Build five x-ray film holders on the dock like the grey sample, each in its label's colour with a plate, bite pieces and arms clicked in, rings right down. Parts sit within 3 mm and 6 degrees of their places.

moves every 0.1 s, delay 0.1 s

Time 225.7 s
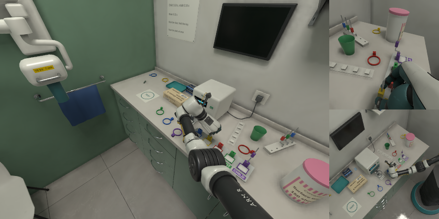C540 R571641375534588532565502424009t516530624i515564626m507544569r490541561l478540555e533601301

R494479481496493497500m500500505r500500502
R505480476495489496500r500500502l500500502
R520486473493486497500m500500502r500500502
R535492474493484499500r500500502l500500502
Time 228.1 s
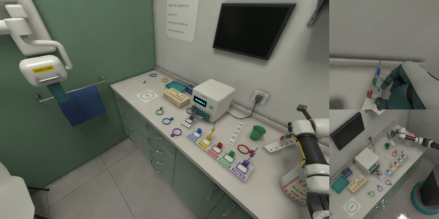C540 R670637361488592537596501528009t515530624i515564626m506543574r490541566l479539560e604600269

hold
hold
R499498499
hold
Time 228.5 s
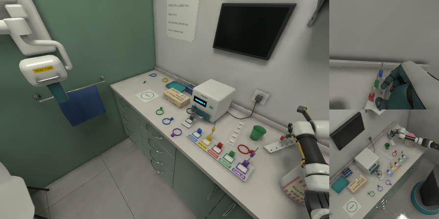C540 R670638362488592538596500529009t515530624i515564626m506543574r490541566l479539560e604600270

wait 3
R498498499
hold
hold
R498499500500499500500
R497507503500498499500
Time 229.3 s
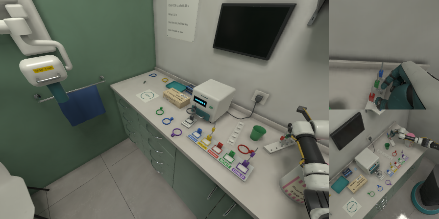C540 R670638362488592538596500529009t515530624i515564626m506543574r490541566l479539560e604600270

R496516507500496499500
R496520508500496499500
R496517507
R496513505
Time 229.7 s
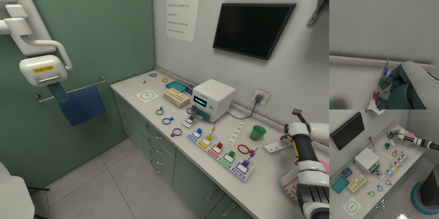C540 R669645365487592537594499534009t515530624i515564626m506543574r490541566l479539560e600600276

R497509503
R498503500
hold
hold
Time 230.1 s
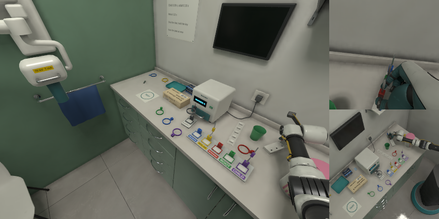C540 R669649366487592537594499534009t515530624i515564626m506543574r490541566l479539560e598599278

hold
hold
hold
R498497498
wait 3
Rt500505500i500495500
hold
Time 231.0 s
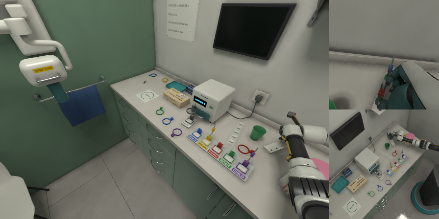C540 R669649366487592537594499534007t515531624i515563626m506543574r490541566l479539560e598600278

Ri500494500
Rt500504500i501494500
Rt500503499i500496499
Rt501507498i501493497m500500498r500500498l500501498
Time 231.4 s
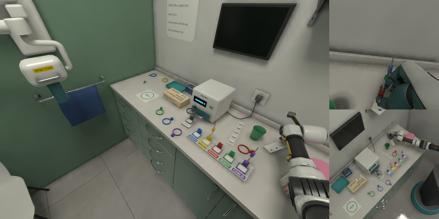C540 R669649366487592537594499534002t515534625i516559626m506543574r490541566l479539560e598600278

Rt501512496i502489496m500500497r500500497l500500497
Rm500500497l501500497
R498495499t501512496i502489496m500500497r500500497l501500497
R497490499m500500497r500500497
